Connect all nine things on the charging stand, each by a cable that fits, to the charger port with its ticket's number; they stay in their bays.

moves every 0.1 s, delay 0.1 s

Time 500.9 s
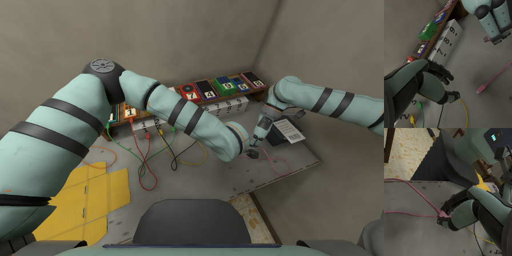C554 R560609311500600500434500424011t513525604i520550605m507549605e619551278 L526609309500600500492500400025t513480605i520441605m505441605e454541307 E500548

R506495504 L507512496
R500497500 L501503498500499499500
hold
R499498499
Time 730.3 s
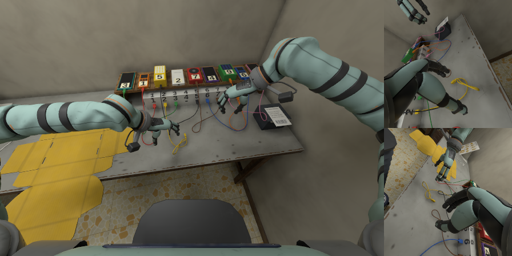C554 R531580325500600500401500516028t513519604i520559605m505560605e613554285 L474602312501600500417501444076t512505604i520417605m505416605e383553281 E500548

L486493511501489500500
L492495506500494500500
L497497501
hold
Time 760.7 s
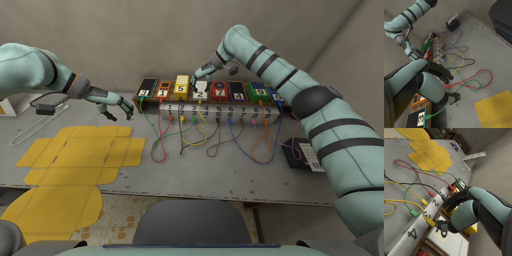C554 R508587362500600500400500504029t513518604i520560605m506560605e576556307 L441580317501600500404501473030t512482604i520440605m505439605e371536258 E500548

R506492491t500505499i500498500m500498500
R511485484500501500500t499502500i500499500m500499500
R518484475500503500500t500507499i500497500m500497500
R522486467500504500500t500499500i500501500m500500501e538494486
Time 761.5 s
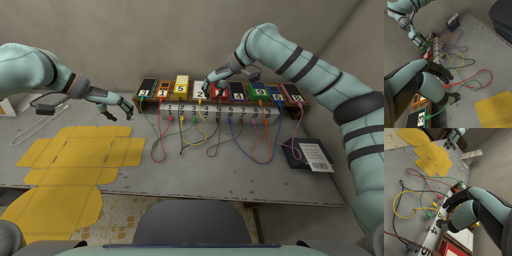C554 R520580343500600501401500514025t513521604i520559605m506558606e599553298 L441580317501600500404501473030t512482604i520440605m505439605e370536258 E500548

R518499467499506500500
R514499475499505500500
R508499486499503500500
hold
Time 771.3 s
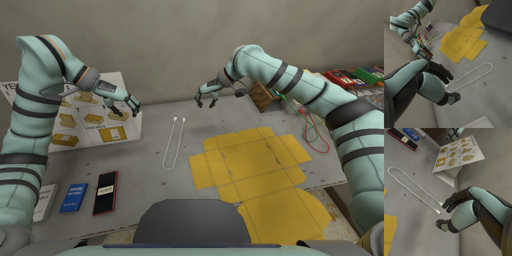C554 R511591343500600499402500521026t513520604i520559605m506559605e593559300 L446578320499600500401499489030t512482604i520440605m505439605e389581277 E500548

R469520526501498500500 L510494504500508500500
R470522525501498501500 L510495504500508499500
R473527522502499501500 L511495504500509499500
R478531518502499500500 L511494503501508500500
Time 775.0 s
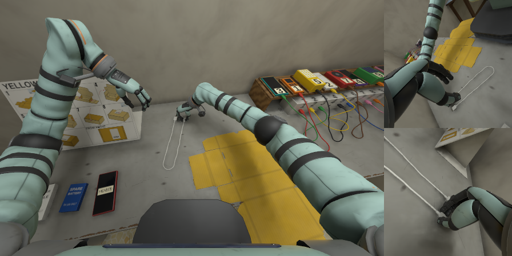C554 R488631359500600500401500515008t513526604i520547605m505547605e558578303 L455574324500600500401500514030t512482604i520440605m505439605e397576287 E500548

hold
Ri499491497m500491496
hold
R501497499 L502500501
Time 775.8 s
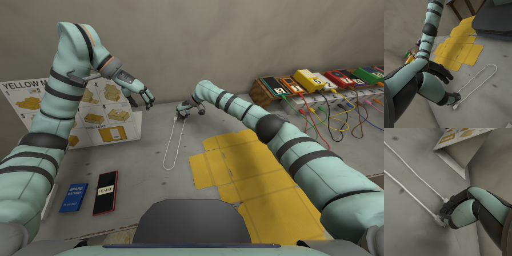C554 R488627359500600500401500515000t514536601i519543604m505541603e560577303 L457578329500600500401500514030t512482604i520440605m505439605e401578289 E500548

R521481484t499493504i501502502m500502503 L523527537501499500500e543515514
R525487480t499496503i501499501m500501503 L523528537e544511512
R526490478t499499502m500500502 L522528536e546506511
R527491478t500504501i500498500 L521529535
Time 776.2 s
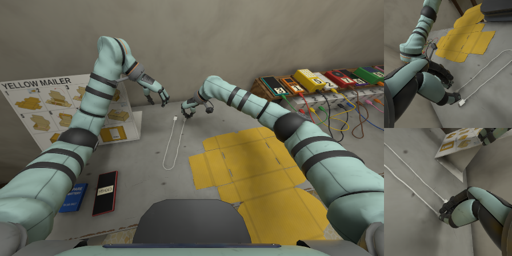C554 R496619352500600501401500516000t513532604i520544605m505543605e574575302 L466591345500600499401501513030t513482604i520440605m505439605e418584295 E500548

R522493482 L516526525
Rt500504499i499498499m500498499 L508513510
Rt501508497i498496498m500496498
R499499499t500505498i499497499m500497499
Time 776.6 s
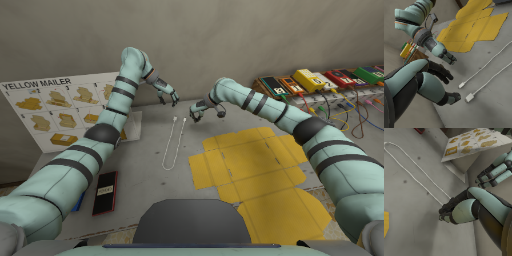C554 R504617346500600501401500516000t513534605i520542606m506542606e584575299 L472601357500600499401500513030t513482604i520440605m505439605e431584298 E500548

R499498499500500500500 L499498498500500500500
Rt500501499i500501500m500501499
Rt500494500i502509501m500508500
Rt500487500i501514500m500514500 L500499499
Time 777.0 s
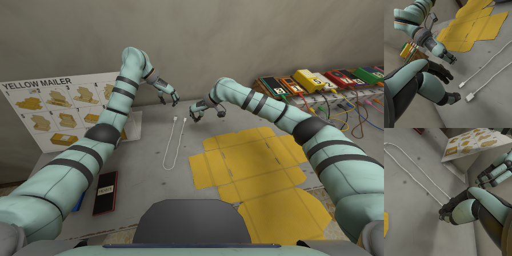C554 R504617346500600501401500516000t513535604i520542605m506542605e585575299 L472601357500600500401500513030t513482604i520440605m505439605e432584298 E500548

Rt500486500i500515500m499515500
hold
hold
hold
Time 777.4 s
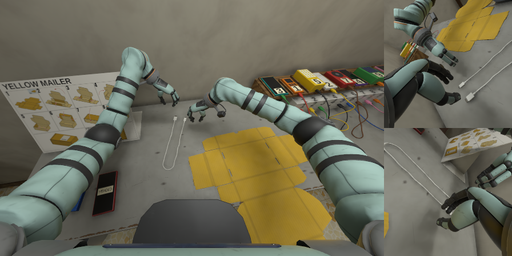C554 R504617346500600501401500516022t513522604i521557605m505557605e584575299 L472601357500600500401500513030t513482604i520440605m505439605e432584298 E500548

hold
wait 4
R499499498
hold
hold
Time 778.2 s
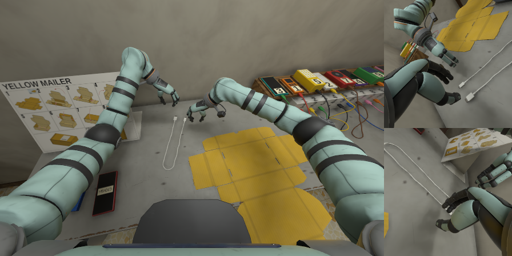C554 R504617346500600501401500516026t513520604i520559606m505559605e584575299 L472601357500600500401500513030t513482604i520440605m505439605e432584298 E500548

R495497506 L495491489
R489496512500501500500 L489482479
R486496513 L484476472
R486496513 L481472467
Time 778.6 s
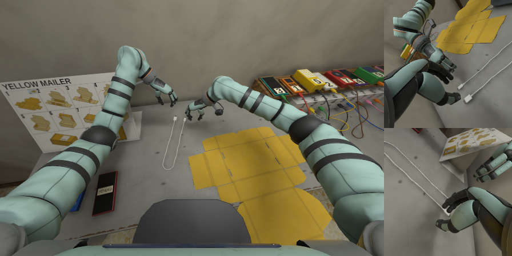C554 R501617349500600500401500516026t513520604i520559606m505559605e580574301 L470598353500600500401500513030t513482604i520440605m505439605e426585297 E500548

R487495513501501500500 L480470464
R488496514 L481470463
R488496514501501500500 L481470464e467487491
R488496513 L482470465e470486490
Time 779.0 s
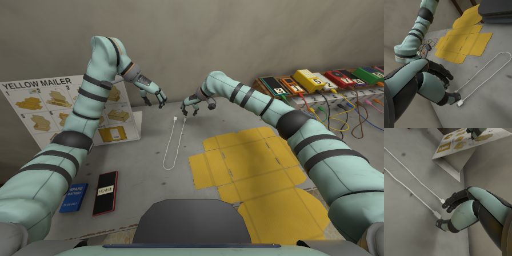C554 R496616355500600500401500517026t513520604i520559606m505559605e572573304 L462586338500600501401500513030t513482604i520440605m505439605e410583292 E500548

R488495513501501500500 L485474470
R489496512 L488480477499501500500
R494497507 L494489487
L499496495
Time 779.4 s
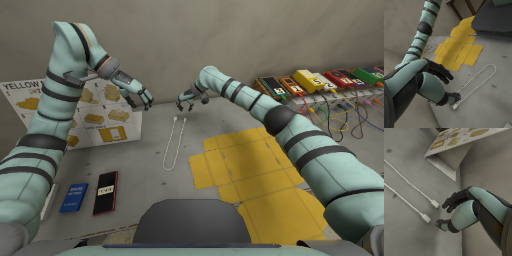C554 R490615362500600500402500518026t513520604i520559606m505559605e562570306 L455575325500600501401500513030t513482604i520440605m505439605e398577288 E500548

L501498498
hold
hold
hold
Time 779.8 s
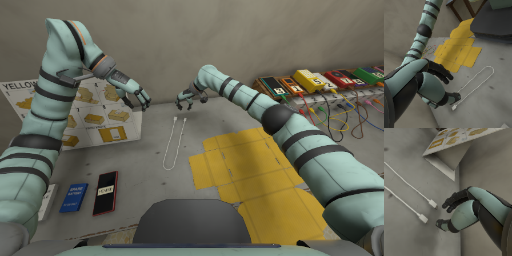C554 R490615362500600501402500518026t513520604i520559606m505559605e561570306 L454574324500600500401500514030t513482604i520440605m505439605e397576287 E500548

hold
R502498499
hold
hold
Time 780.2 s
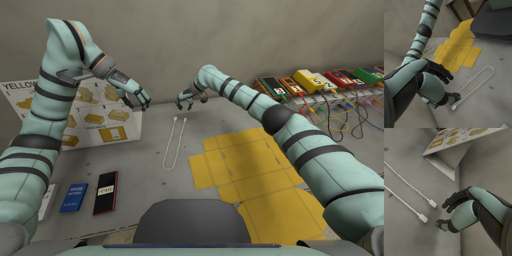C554 R490615363501600501402500518026t513520604i520559606m505559605e561570306 L454574324500600500401500514030t513482604i520440605m505439605e397576287 E500548

hold
R500505496499500501500
R499513494
R499519493
R499522491
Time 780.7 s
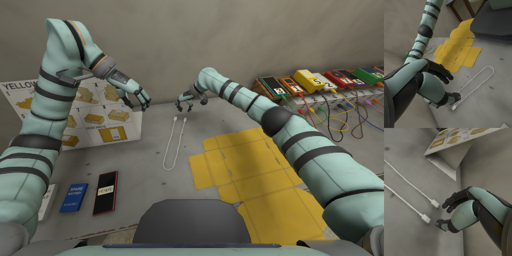C554 R489619361500600500402500518026t513520604i520559606m505559605e561573305 L454574324500600500401500514030t513482604i520440605m505439605e397576287 E500548

R499520492
R500516494
R500513496500501500500
R501511497
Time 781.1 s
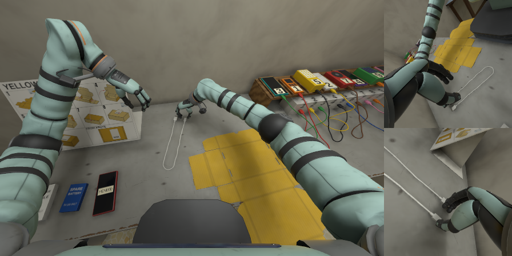C554 R489627359500600500402500518026t513520604i520559606m505559605e561577303 L454574324500600500401500514030t513482604i520440605m505439605e397576287 E500548

R501507498
R500505499
hold
R501499498
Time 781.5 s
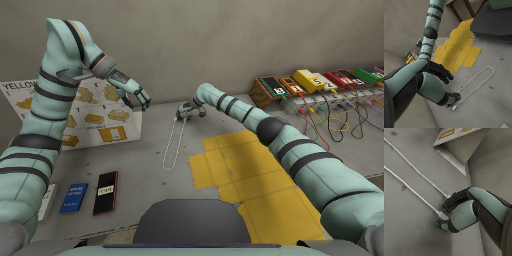C554 R489632359500600500402500519026t513520604i520559606m505559605e560579302 L454574324500600500401500514030t513482604i520440605m505439605e397576287 E500548

hold
hold
Rt500502500i500497500m500498500
Rt500505500i500494500m500496500
R501499499
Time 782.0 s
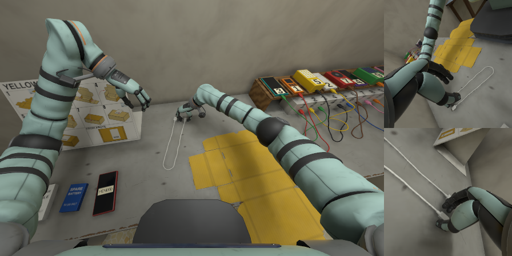C554 R489632358500600500402500519025t513521604i520558606m505558605e560579302 L454574324500600500401500514030t513482604i520440605m505439605e397576287 E500548

Rt500504500i500494499m500496500
Rt500503500i500494499m500496500
Rt500503500i500494500m500496500
Rt500503500m500496500
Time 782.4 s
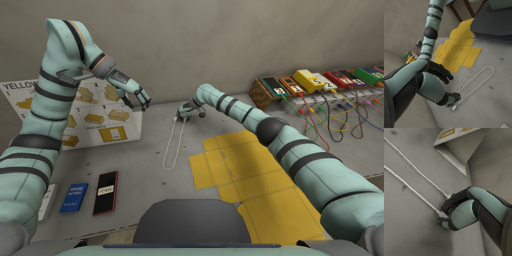C554 R489632359500600500402500519014t513525604i520551605m505553605e560579302 L454574324500600500401500514030t513482604i520440605m505439605e397577287 E500548

Rt499504500m500496500
R501499499t500499500i499501500m500496500
Rt500502500i499498500m501500500
Rt500508498i499495499m500498499
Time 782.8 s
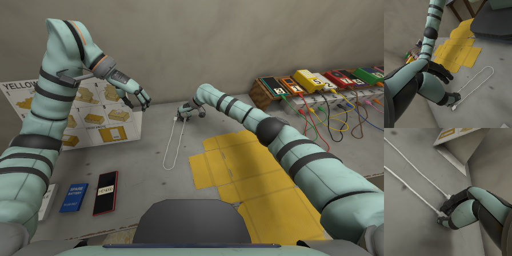C554 R489632359500600500402500519010t513526605i520549606m505550605e560579302 L454574324500600500401500514030t513482604i520440605m505439605e397577287 E500548

R501499499t501514495i499492497m500496497
Rt501517494i498490496m499493496
hold
Rm500492497
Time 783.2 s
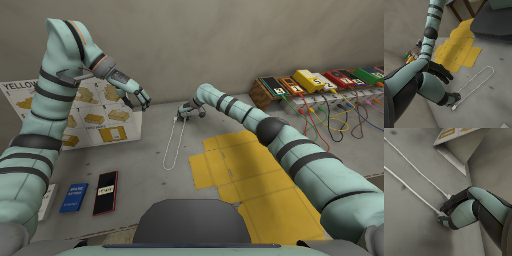C554 R489632359500600500402500519008t513528604i520548606m505549605e560579302 L454574324500600500401500514030t513482604i520440605m505439605e397576287 E500548

Rt502516495
hold
hold
hold
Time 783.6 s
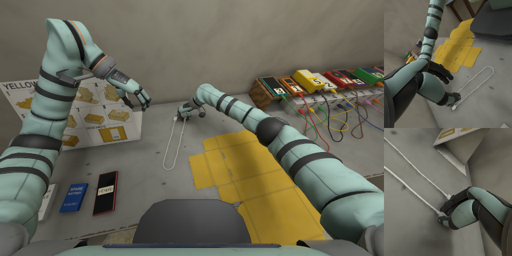C554 R489632359500600500402500519008t512528604i520548605m506549605e560579302 L454574324500600500401500514030t513482604i520440605m505439605e397576287 E500548

R501490499 L506508508
R502481498 L512517518
R506475495 L516525526500500500500
R511473491500499500500 L519531531e536521510
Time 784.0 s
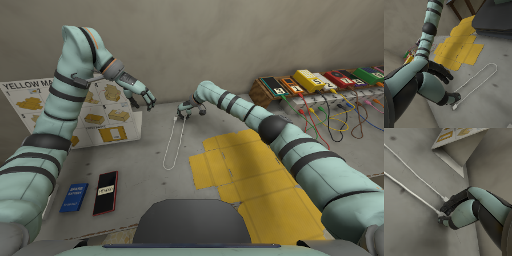C554 R489627358500600500402500519008t512528604i520548605m506549605e562578303 L458580330500600500401500514030t513482604i520440605m505439605e401579289 E500548

R518478485 L521532532e541521510
R524484480 L521533533e543516509
R526489478499498500500 L520533533e544511509
R526492477 L520532532
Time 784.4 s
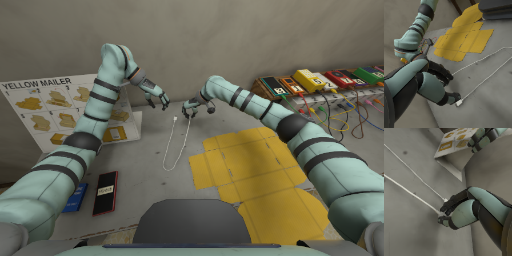C554 R499618350500600501401500517008t513528604i520548605m506549605e578575301 L467597347500600498401501514030t513482604i520440605m505439605e421587294 E500548

R526493477499498500500 L520533533
R525494478 L519532532
R521495481499499500500t503516494 L517527526
R516495486e518495493 L513520519
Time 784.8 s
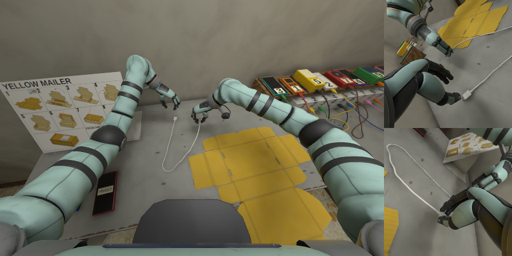C554 R508616342500600501401500516008t513528604i520548605m506549605e588575297 L474610360501600498401501514030t513482604i520440605m505439605e435586298 E500548

R508497491499499500500 L506510510
R502498496 L501501502
hold
hold
